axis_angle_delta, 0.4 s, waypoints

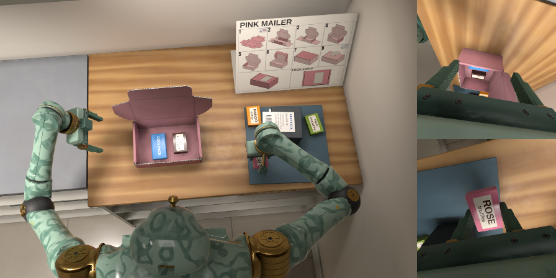R 405 -293 927, 0 0 -100, -3 100 0, 49. L 498 249 1010, 1 -46 -89, 100 0 0, 100. Base. Camera 31 -75 2306, 31 -3 -95, -8 -100 1

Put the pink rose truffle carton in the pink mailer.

right position: 1.6 4.6 5.7; rotation: 0.08 0.93 -0.37 0.1; gripper: 4.4
left position: 0.0 0.0 0.0
